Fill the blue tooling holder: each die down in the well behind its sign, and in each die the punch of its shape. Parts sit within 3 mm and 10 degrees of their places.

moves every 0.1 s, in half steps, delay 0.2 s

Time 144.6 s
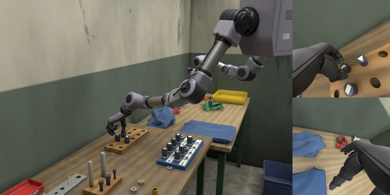C514 R580594698508599490463512592096t515488623i526605624m505606625r484606622l460602603e647555627 L460630573500600500595500469032t515477625i523430626m505429625r489460566l473462559e550560523

Lt500495500i499506500m500505500
Lt500495500i500501500m500505500
L500500500t500500499m500505500
Lt500497499i500504499m500501499
Lt501489497i499509498m500504498r500500499l500500499
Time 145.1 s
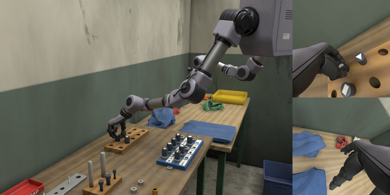C514 R579594698508599490463512592096t515488623i526605624m505606625r484606622l460602603e647555627 L460632573500600500595500469023t515474625i522434626m505436626r489460566l473462559e550560523

Lt502482495i499511497m500506497r500500497l500500497
Lt502482495
Lr500500497
Li499510497m500506498r500500497l500500498
Lt502482495m500507497l500500498
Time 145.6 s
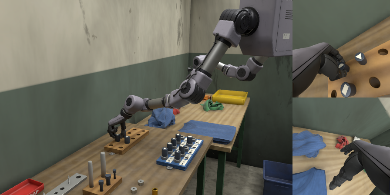C514 R579594698508599490463512592096t515488623i526605624m505606625r484606622l460602603e647555627 L460632573500600500595500469021t515473624i522436626m505437625r489460563l473462557e550560524

L498498501i499511497r500500497l500500498
Lt502481495r500499497l500499498
Ll500499498
L498498501r500499498l500499498
Lt502481494i499512496m500508497r500499498l500499498
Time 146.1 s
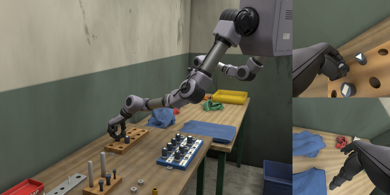C514 R579594698508599490463512592096t515488623i526605624m505606625r484606622l460602603e647555627 L460632573500600500595500469020t515472624i522436626m505437625r488459558l473461554e550560524

Lt502480494
L500492500i499513496r500499499l500499499
L500482500t503479494r500499499
L500468500
L500454500t503478493m500509496
